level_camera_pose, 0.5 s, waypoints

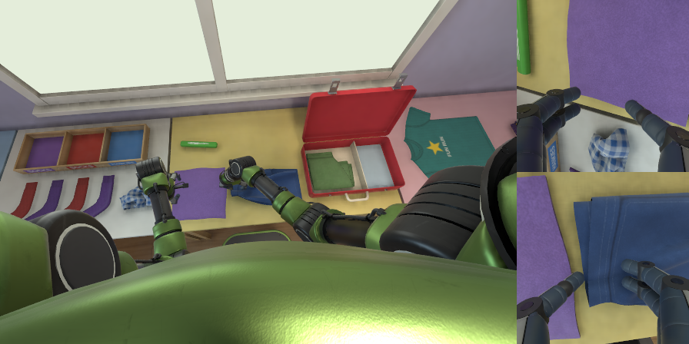R -107 967 301, 8 100 1, 99 -8 10, 45, tips 0 -32 145, 12 31 147, -12 31 146. L -352 898 274, -3 94 34, 9 34 -94, 54, tips 0 36 145, 12 -35 146, -12 -35 147. Base. Head -6 69. Camera 1001, 0 93 36, 100 0 0
R473742325508600501599492510045t500500500i500500500m500500500 L412725319497594534509534406054t500500500i500500500m500500500 B500500500 E500500

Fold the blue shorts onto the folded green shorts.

R473746325508600501599492510046 L412725319497594534509534406055 E501500
